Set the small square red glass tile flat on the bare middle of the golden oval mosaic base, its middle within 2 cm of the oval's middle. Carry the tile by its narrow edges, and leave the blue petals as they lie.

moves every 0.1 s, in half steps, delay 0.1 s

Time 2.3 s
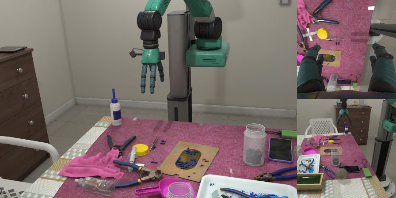C521 R493600549500600500529500596126t518426647i518574647m482574647r482426647e529496603

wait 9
R502500498500498500500t500501500i500499500m500499500r500501500
R509504494500492500500t500512500i500488500m500488500r500512500
R519506487498484500500
R532512479498474500500t500510499i500490499m500490499r500510499
R543514473496466499500t500506499i500490499m500490499r500510499
R557518463496456497500t500505500i500489500m500489500r500511500
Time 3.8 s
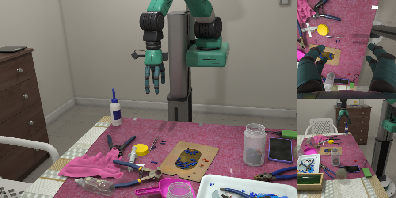C521 R497601547500600499519501598107t518439647i518561647m482561647r482439647e530497602

R568522459494448497500t500505500i500488500m500488500r500512500
R574524458494442499500t500507501i500488498m500488498r500512498
R576524463492442499500t500508500i500488493m500488493r500512493
R575522465494442499500t500508500i500487487m500487487r500513487
R577524467494444499500t500508498i500488487m500488487r500512487
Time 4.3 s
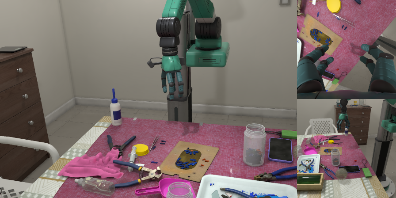C521 R514606538503600495474505596078t518449647i518542644m482542644r482458644e537498596

R579524469492442501500t500509494i500489491m500489491r500511491
R578524473492442501500t500509491i500490496m500490496r500510496
R578524475494444501500t500511488
R580526476494444501500t500512490
R583526480492442501500t500509494i500498500m500498500r500502500
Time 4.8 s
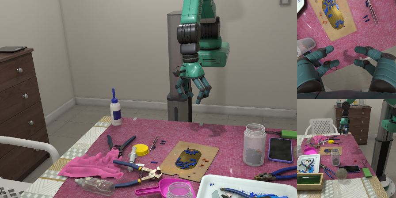C521 R534612530505600492430510571045t518464637i518525631m482525631r482475631e547501590

R582524482492442501500t500507497
R580526486493444503500t500505499
R579528488493444503500t500498501i500496499m500496499r500504499
R581530490491444503500t500502500i500499500m500499500r500501500
R580530494491442503500
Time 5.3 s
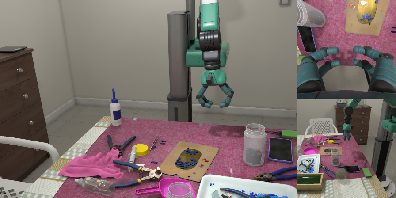C521 R555619526508599490405511528032t518475631i518522630m482522630r482478630e557504586

R582532496491444503500i500502500m500502500r500498500
R582536498491442503500i500501500m500501500r500499500
R579540500491444505500
R579546504493442505500
R578554506493444505500
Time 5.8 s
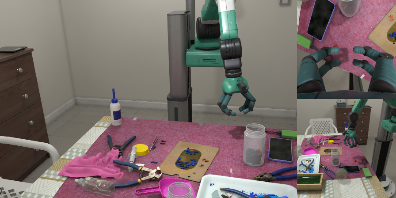C521 R575628525511599487403508477030t518477631i518523630m482523630r482477630e568508582

R570562506493448507500
R554566507493458507500
R535562506495472503500
R515546505498486502500
R504530501500494502500
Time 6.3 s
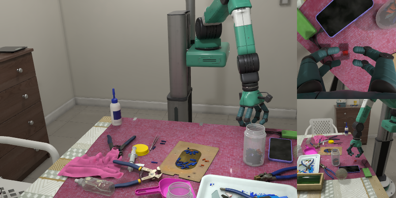C521 R591643527511598486420501441030t518477631i518523630m482523630r482477630e579518577

R500514500
hold
hold
R500500500
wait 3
R502514500500494500500
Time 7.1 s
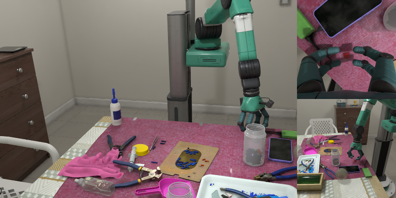C521 R592647527511599487421500439030t518477631i518523630m482523630r482477630e580521575

R502528500500490500500
R502536500500490500500
R502534500498494500500
R502528502
R500522502t500505500i500495500m500495500r500505500
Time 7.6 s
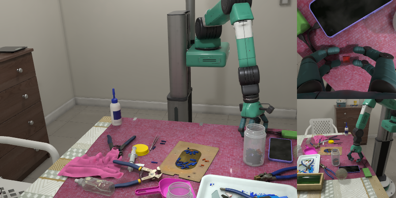C521 R592654527511598487425500434030t518477631i518523630m482523630r482477630e580526573

R500514500
R500508498t500504500i500495500m500495500r500505500
Rt500503500i500495500m500495500r500505500
R500502500i500495500m500495500r500505500
Rt500503500i500495500m500495500r500504500
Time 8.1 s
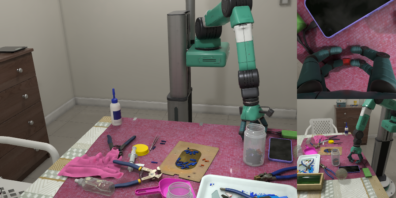C521 R592657527511598487425500434017t518483631i518516630m482516630r482484630e580528572

Rt500503500i500495500m500501500r500499500
Rt500504500i500495500m500501500
Rt500504500i500495500
Rt500504500i500495500
Rt500504500i500495500
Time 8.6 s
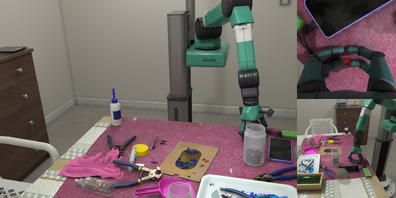C521 R592657527511598487425500434004t518488631i518508631m482516630r482484630e580528572

Rt500504500
Rt500504500
Rt500504500
Rt500499499
Rt500500498i500496497m500497499r500503499
hold
Rt500503498i500495497m500496498r500504498
Rt500502499i500497498m500497499r500502499
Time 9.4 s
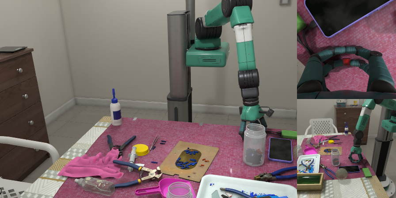C521 R592657527511598487425500434000t518492630i518505630m482516630r482484630e580528572

hold
Ri500497499r500502500
hold
R500494500
R500488500
R500480500
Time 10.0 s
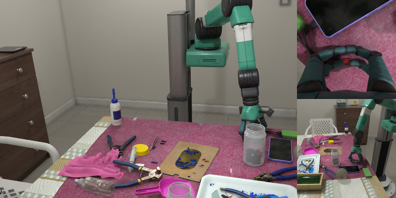C521 R592656528511598487425500434000t518492630i518504630m482515630r482484630e580528572

R500476498t500501499i500498498
R497468495500502498500
R491460492500506498500
R469454480501518496500i500498499
R443456466503532496500
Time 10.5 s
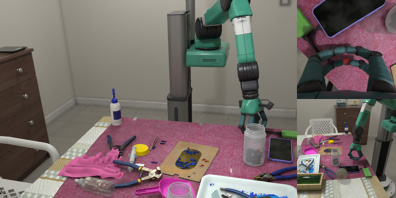C521 R591648526512598486423500436000t518492630i518505630m482515630r482484630e579523574

R421468455503544496500
R410480456502548498500
R405492461502548500500
R405496463502546500500
R402500466502546500500
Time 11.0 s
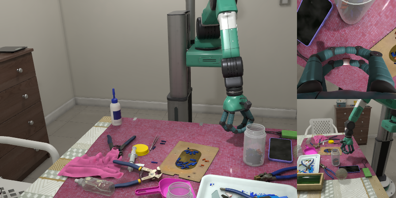C521 R570642516508598484405503469000t518492630i518505630m482515630r482484630e567521574

R402500470502546502500
R400502478502546502500
R400502480499544504500
R401504484499544504500
R402504489499544504500
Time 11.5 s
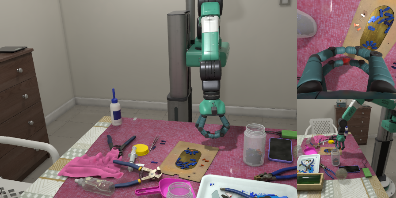C521 R545642509501599483400502509000t518492630i518505630m482515630r482484630e554527573

R412502492499538504500
R428502495499530504500
R450502497500520502500
R470500499500514502500
R484500499
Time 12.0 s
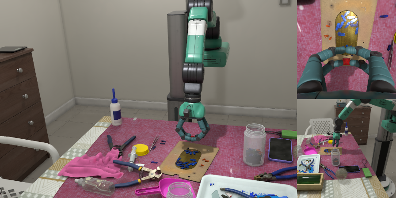C521 R526643507494599484406501535000t518492630i518505630m482515630r482484630e545531573

hold
hold
Ri500497499
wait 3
R497502491500498500500
R495504481500496500500
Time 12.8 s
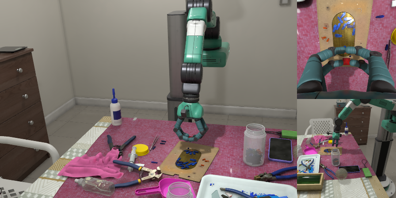C521 R525643507493598484407500537000t518491630i518504630m482515630r482484630e544532573

R493508470500492500500
R494512466500488500500
R491528458500484500500
R490540454500480500500i500498499
R492546464500484500500
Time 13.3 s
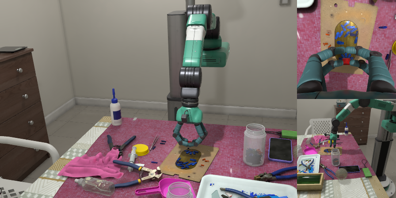C521 R523646500495599484404500529000t518491630i518504630m482515630r482484630e543541570

R497538481498490500500
R499528496
R500520498498498500500
R500514500
R500508500
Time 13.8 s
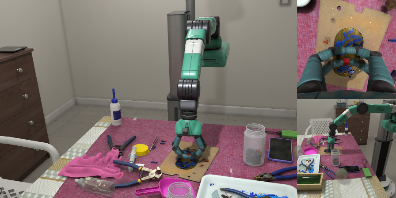C521 R523655495496598483402500521000t518491630i518504630m482515630r482484630e542554569

hold
R500502500
hold
hold
hold
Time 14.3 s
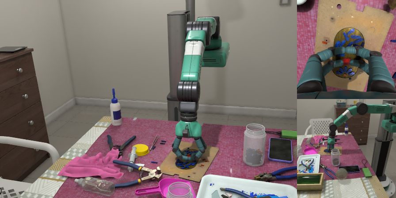C521 R523656495497598483402500521000t518491630i518504630m482515630r482484630e542555568

hold
Rt500499499i500500499m500499499r500501499
Rt500494500i500508500m500503500r500498500
Rt500488501i500516501m500507501r500494501
Rt500487501i500517501m500508501r500493501
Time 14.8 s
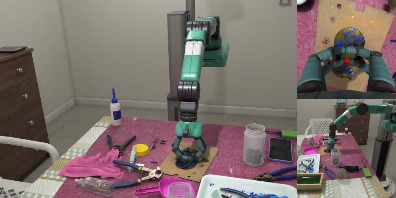C521 R523656495497598483402500521001t518489630i518506630m482515630r482484630e542555568

hold
Rt500497500
hold
Rr500499500
hold
hold
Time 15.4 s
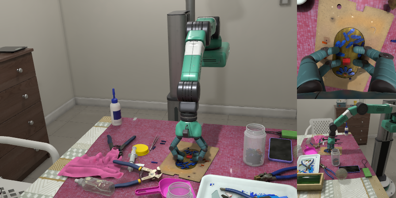C521 R523656495496598483402500521030t518477631i518523631m482523631r482477631e542555568

R500494500
R500486500
R500468500
R500450500
R500428500t500490501i500512503m500512503r500488503
R500414502t500489503i500512504m500512504r500488504
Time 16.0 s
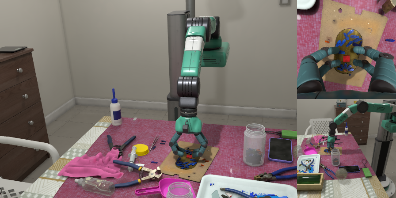C521 R523650495496598483402500521030t518477631i518523631m482523631r482477631e542550569

R501410506
R501418508t500496502
R503438509
R501460506
R501478504
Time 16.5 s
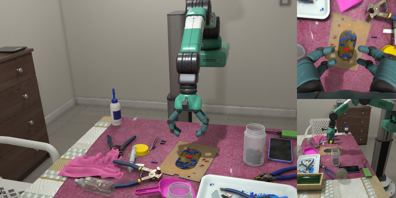C521 R523630496496598482402500521053t518466634i518535635m482535635r482465635e543534573

Rt500499501
R500498502
hold
R500500500
hold
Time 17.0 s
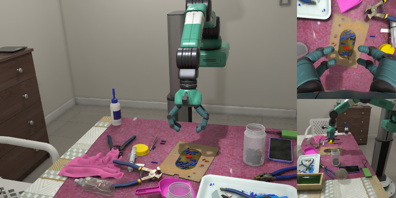C521 R523627497496598483402500521054t518465635i518535635m482535635r482465635e543531573

hold
hold
hold
hold
hold
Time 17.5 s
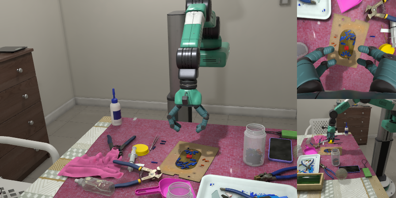C521 R523627497496598483402500521054t518465635i518535635m482535635r482465635e543531573

done
